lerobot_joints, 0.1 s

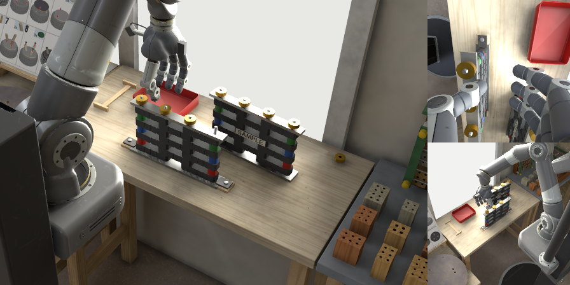R joints 13 29 32 113 -35 52 14, 539 117 1023, 0 0 -100, 100 7 0, 39, tips 0 -32 176, 30 30 178, 0 31 178, -30 30 178. Torso joints 846. Base. Camera -554 -716 1975, 66 40 -63, 56 -83 6
{"j1.pos": 13.2, "j2.pos": 29.0, "j3.pos": 32.4, "j4.pos": 112.6, "j5.pos": -35.5, "j6.pos": 52.1, "j7.pos": 14.2, "grip.pos": 26, "thumb_x.pos": 0.0, "thumb_y.pos": -31.5, "thumb_z.pos": 175.7, "index_x.pos": 30.3, "index_y.pos": 30.5, "index_z.pos": 178.0, "middle_x.pos": 0.0, "middle_y.pos": 30.7, "middle_z.pos": 178.0, "ring_x.pos": -30.3, "ring_y.pos": 30.1, "ring_z.pos": 177.7, "t1.pos": 846.5, "forward.pos": 0.0, "left.pos": 0.0, "turn_left.pos": 0.0}

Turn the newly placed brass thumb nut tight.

{"j1.pos": 13.1, "j2.pos": 25.5, "j3.pos": 33.2, "j4.pos": 118.5, "j5.pos": -33.7, "j6.pos": 48.8, "j7.pos": 16.8, "grip.pos": 26, "thumb_x.pos": 0.0, "thumb_y.pos": -32.7, "thumb_z.pos": 175.6, "index_x.pos": 30.3, "index_y.pos": 29.8, "index_z.pos": 177.9, "middle_x.pos": 0.0, "middle_y.pos": 30.7, "middle_z.pos": 178.0, "ring_x.pos": -30.3, "ring_y.pos": 30.2, "ring_z.pos": 177.6, "t1.pos": 846.5, "forward.pos": -0.1, "left.pos": 0.0, "turn_left.pos": 0.0}
